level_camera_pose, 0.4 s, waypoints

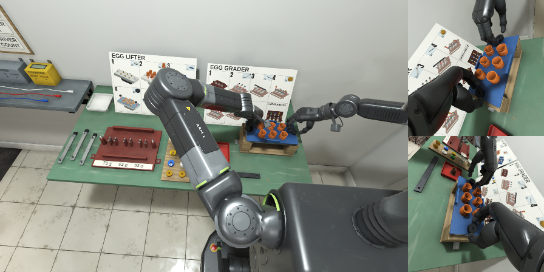R 441 708 551, 0 100 1, -90 -1 44, 30, tips 15 25 124, 23 69 125, 6 69 125, -10 40 66, -22 39 59. L 241 708 564, -1 100 0, -72 -1 -70, 30, tips 15 -24 124, 24 -70 126, 6 -69 125, -10 -40 66, -22 -39 59. Base. Camera 842, 4 81 58, 100 -4 0
R610677388500600501410499544030t500500500i500500500m500500500r500500500l500500500 L560677391499600500428499430030t500500500i500500500m500500500r500500500l500500500 B500500500

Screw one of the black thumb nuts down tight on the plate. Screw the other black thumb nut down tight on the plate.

R610677388500600501401500489030t500499499i500499500m500499499 L560677391500600500477500403029t501499500
